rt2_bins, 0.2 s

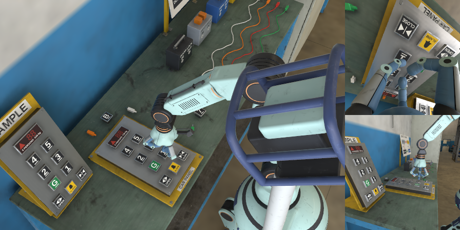R 364 76 78, 0 0 -100, 1 100 0, 10, tips 0 1 147, 16 9 111, -16 10 110. Base. Camera 11 674 1263, 28 -51 -81, -86 -50 2

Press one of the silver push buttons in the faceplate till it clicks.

0 121 125 129 128 128 128 238 128 128 128 128 128 128 128 128 128 128 128 128
